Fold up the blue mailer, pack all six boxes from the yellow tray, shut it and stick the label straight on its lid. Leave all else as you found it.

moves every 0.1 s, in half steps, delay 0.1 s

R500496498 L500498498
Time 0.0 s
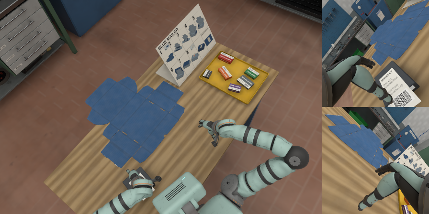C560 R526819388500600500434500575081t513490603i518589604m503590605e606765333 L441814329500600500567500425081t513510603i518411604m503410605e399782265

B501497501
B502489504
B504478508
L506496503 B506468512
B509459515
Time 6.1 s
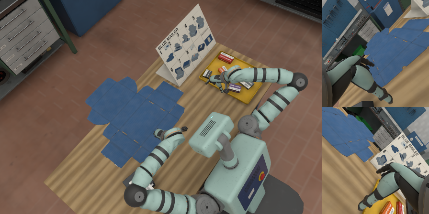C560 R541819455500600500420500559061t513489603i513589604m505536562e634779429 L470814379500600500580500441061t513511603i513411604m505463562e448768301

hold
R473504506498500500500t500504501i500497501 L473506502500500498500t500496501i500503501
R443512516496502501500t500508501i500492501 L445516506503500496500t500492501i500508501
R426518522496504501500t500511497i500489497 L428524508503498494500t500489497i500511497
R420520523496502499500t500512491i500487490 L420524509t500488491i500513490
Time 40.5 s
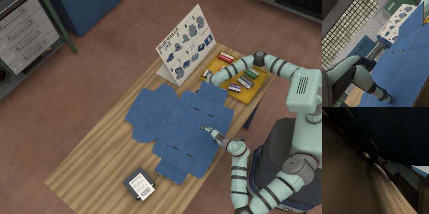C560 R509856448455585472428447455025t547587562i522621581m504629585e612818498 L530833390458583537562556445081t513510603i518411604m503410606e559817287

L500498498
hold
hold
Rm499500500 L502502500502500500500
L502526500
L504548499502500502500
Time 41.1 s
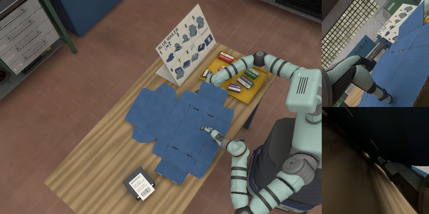C560 R509856448455585472428447455025t547587562i522621581m504629585e612818498 L530833390458583537562556445081t513510603i518411604m503410606e560817287

L502550498
R502494498500500502500 L502542500e508528501
R500486500503496508500 L502524500e504516503
R493478503508494517500 L500514500t500504499e502512502
R487470506513492524500 Lt501507498e502512502
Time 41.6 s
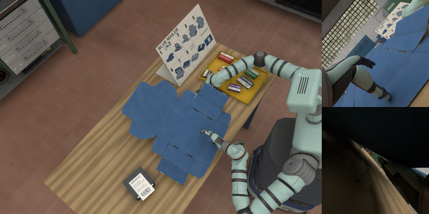C560 R509855448453584472431445454025t547587562i522621581m503629586e612820498 L530843390457582537562557445081t512506605i518411604m503410606e562824286

R484462510516490527500m501500500
R484456512518490527500 Lt502509497
R482454512519492525500 L500510500t501509497
R480452511519492523500 Lt501510496
R480448513519492525500 Lt502511496
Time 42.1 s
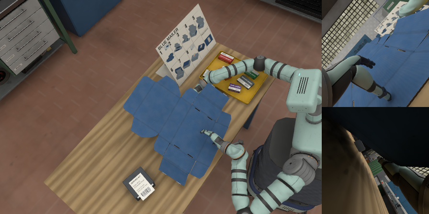C560 R504845452436574479449439439025t547587562i522620582m504629586e613827495 L530844390458583537562556445081t512506605i518411604m503410606e562824286

R484448510519494523500i500501499 Lt502512496
R491448507519496523500 Lt502513495
R497448504521496521500e496486501 Lt502514495
R504448501521494519500e497482506 Lt502515494
R506446499523494520500i500501499m499500500e499482508
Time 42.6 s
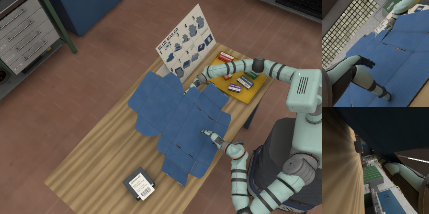C560 R499832455422561488467443425025t547587562i523620582m504629586e611826494 L530844390458583537562556445081t512506605i518411604m503410606e562824286

R508446499523496520500e499482508 Lt503516494
R508448499523496520500i500499500e501482506
R508450499522496517500i500499500m499501499e499484504 Lt503517493
R508458499518496515500e497488504 Lt503517493
R506466501516496512500m499501498 Lt503518493
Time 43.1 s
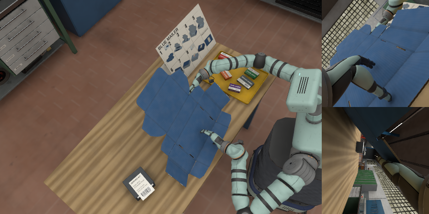C560 R501819455413549496479455413025t547587562i522620581m504628586e612821497 L530844390458583537562556445081t512507604i518411604m503410606e562824286

R502478500i500500501m499501498 Lt503519492
R502490498502500502500i500500501
Lt503519491
Rm500500499 Lt503520491
R500498498
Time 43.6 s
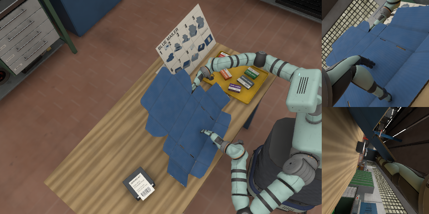C560 R501813456409542499484462409025t547587562i522620581m503629585e612819498 L530843390458583537562556445081t513508604i518411604m503410606e562824286

R494500499506498503500m500500501 L500514500497498495500t503520490
R488504498509494505500m500501500 L497516504490498486500t503521490
R482510499511494506500m500500501 L495518505486500482500
R478512501513494508500m500501499 L495520503483500479500
R478512501515494508500 L495520503481500479500m501502500
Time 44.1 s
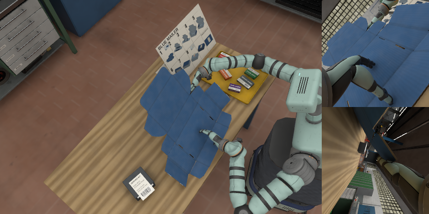C560 R498815456408540498488467406025t547587562i522620582m503628587e609821495 L529845391465588530567547442081t513514602i518411604m503408605e559821289

R478512501515494508500 L493520505481500477500t501506496m501506501
R478510501515494508500m500501499 L495518505480500473500t500499500m502509503
R480510501517492509500m500501499 L495518505478502473500t499496503m502512504e477472533
R482508499517492510500i500501499m500500499 L495518505478502473500t498489506m502514504
R486506500517492510500m500500499 L497516504476500472500t499488506m501514504
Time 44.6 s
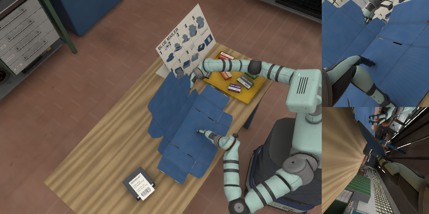C560 R492819457405532496497480402025t547587562i523619583m504629586e603823487 L528848392483598514574522436081t515524597i518411604m503404603e553815296

R490504501517492509500i499501498m500499501 L500516502478500473500t498489504m500514503
R496500499519492507500i500500499m500502498 L500514500481500477500t499488505m500514503
R511488492523492509500 L500510498488500486500t499487504m499514503
R525480481527492510500i501500500 Lt499490503m499514503
R538476473529490508500i500500501m500502498 Lt499492502m499515503
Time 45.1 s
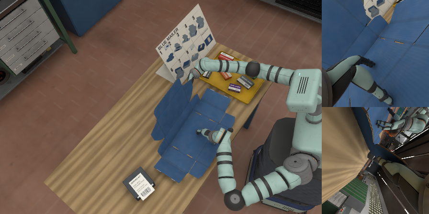C560 R489820457403525494506496400025t547587562i522620582m504628586e601822484 L527850392501600499575499434081t513513602i518411604m505407604e549810303

R550476465530488504500
R559494456530486500500i500501500m500500499e523484536 Lt500494502m499516503
R559518452531484496500m500499501
R544542460526486490500m501500499 Lt500496501m499517503
R526558471520488485500m501501498 Lt501497500
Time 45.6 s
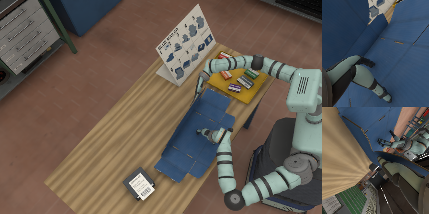C560 R503818447403523490517527405024t547587562i522619583m503628586e607819493 L527850393501600498575498434081t512509604i518411604m504407604e549811303

R509560481518488484500m501501499 Lt501498500m499518503
R497552490516490484500 Lm499518503
R497530495i503502496m500500501 Lt501498501m498519503
Ri504500499
R500498500500500500500i506501499 L500498500500500500500t501499501m498520503
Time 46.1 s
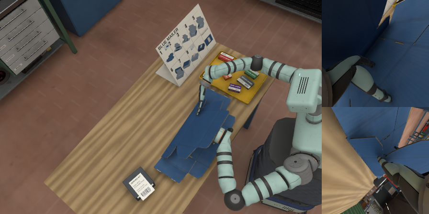C560 R507831442408537486529538412026t547587562i517622580m504630585e606820492 L527850393501600499575499434081t512509603i518411604m504408605e549811303

Ri508500499
R498496500i508501498 L500502498m500512501
Ri508500499 Lm500505500
Ri508499499 Lm500503500
Ri508500498 L503504496t501498500m501500500
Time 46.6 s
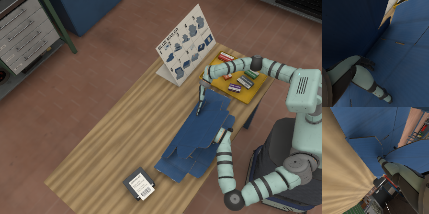C560 R507831442408537485530537412026t547587562i518621581m504629586e605820492 L527849393500600499575500434081t513510603i518411604m502421607e549810303

R497504504504502503500i509500498 L503514494497498493500m501498500
R491510507508502501500i509501496 L503526492494498489500t501499500m501497500
R464504523510508489500i510500496 L503528494m500496500
R437494543511514477500i511501496 L501528496t500501500m500497501
R439498558512516475500i512498500 Lm500497502
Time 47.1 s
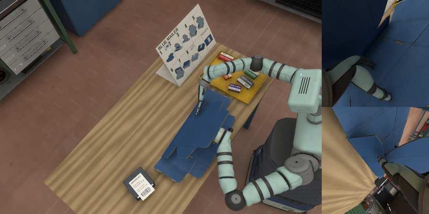C560 R504831443410541488529537412028t547587562i518626574m504629586e603817489 L528850392502600498575497434081t513507604i518411604m503416605e549810303

R456510564509516479500i512495505 Lm500496502
R472520565509516483500i516493508 Lm500495502
R484512554508514489500i502493509 L500524498493500491500t499501499m499493502
R493504531505508495500i499496507 Lm499491502
Ri498498506 Lm499489502
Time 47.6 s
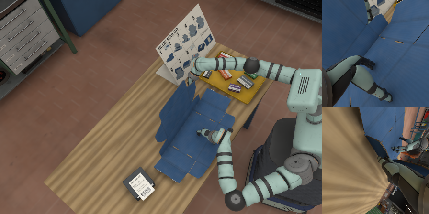C560 R495833458419558500525536410026t547587562i529623574m504629586e594807479 L527850392501600499575498434081t514509604i518411604m504417604e549811303

Ri498499504 Lm499488502
Ri495500502 Lm499487502
Lt500500501m499486501
Ri497500500 Lt500499500m499485500
R496502501 L498528500t500499500m499484499
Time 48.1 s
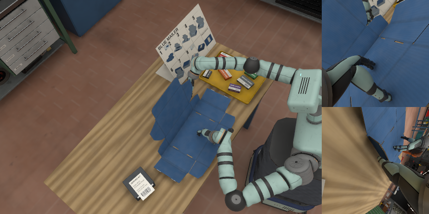C560 R495833460419559503523537410025t547587562i524620582m504629586e594807479 L528850392501600498575498434081t513508603i518411604m504416606e549810303

R494504501 Lm499483499
R494504501 Lm499482498
Lt500498500
Lm499481497
Lt501497500m499480496
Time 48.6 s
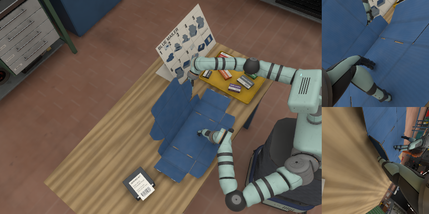C560 R494834460419559503523537410025t547587562i523620582m504629586e593807478 L528850392501600499575499434081t513508603i518411604m503415606e549810303

Lm499479496
Lt501499500m499479496
R498502502500500498500 Lm499479495
R507506521501508494500 Lm499479495
R523514548499516490500
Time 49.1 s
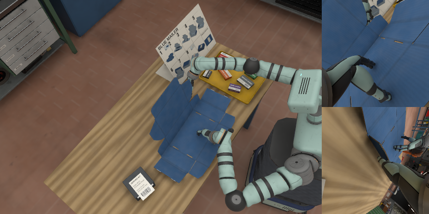C560 R494834460420559503524537410025t547587562i523620582m504629586e593807478 L528850392501600498575498434081t513507603i518411604m503411605e549811303

R537518566500520488500
R542520573500524486500 Lm500503501
R537520564500522486500e529498537 Lm501514504
R528520546499514490500e521496525 Lm501516504
R519518523501504494500 Lt500498500i501501500m501516503
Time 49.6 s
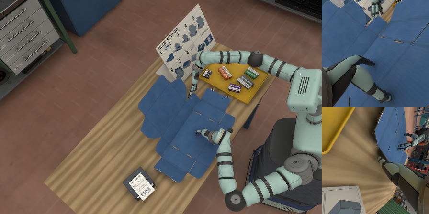C560 R504839478429568519509535407025t547587562i523620582m504629586e601808490 L528851392502600499575497434081t513508603i517411604m503397602e549811303

R512514502503494496500 Lm501517503
R514510488505488497500 Li502500500m500518504
R521508479507484497500 Lm500518504
R533504470508486497500 Lm500519504
R544498464507492495500m500497503 Lm500521504
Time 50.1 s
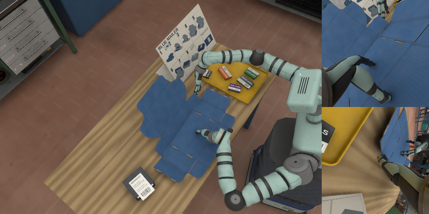C560 R510842477430570516517539410025t547587562i523620582m504629586e605809494 L527850392502600499575498434081t514507602i517412604m504402602e549811303

R545490456505498495500m500500499 Li502498499m500522504
R540486449505504497500m500498501 Lm500523504
R528486445502508498500m500502497 Lt499499500m500525504
R516488442500508498500m500503497 Lm500526504
R505490440499512496500m499503497 Li501500500m500527505
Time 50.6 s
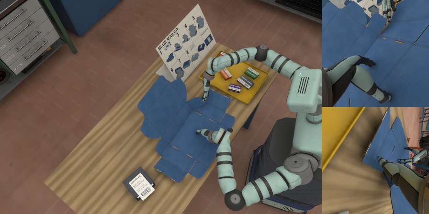C560 R520840464432570522516543411024t547587562i523620582m504626588e611808499 L527850392501600499575498434081t513507602i519411604m503404603e549811303

R496492441499520494500m499503497 Li500502500m500528504
R488496446499524494500m499502497 Li500504501m501529504
R481502453497526493500 Li499501501m501530504
R473506462495528493500m498501498 Li499499500m501531503
R468508471495530493500 Li499498500m501532503
